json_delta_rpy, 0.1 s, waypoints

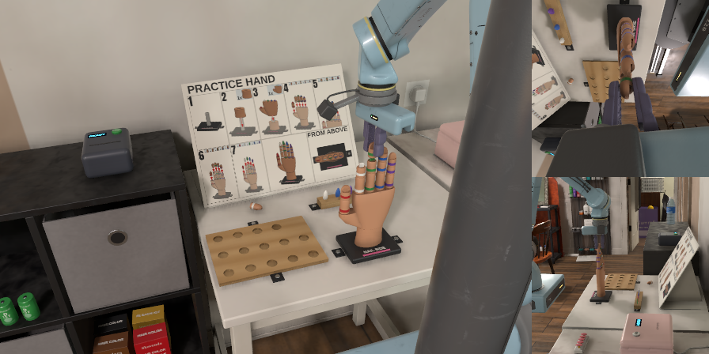R 428 -21 237, 0 -1 -100, -97 -24 0, 15. Base. Camera -216 359 608, 83 -23 -51, -28 -96 -3

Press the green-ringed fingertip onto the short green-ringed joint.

{"arm": {"position": {"x": -0.3, "y": -0.1, "z": -9.8}, "rotation": {"roll": 0.0, "pitch": 0.0, "yaw": 0.1}, "grip": 0.13}, "base": {"forward": 0.0, "left": 0.5, "turn_left": 0.0}}
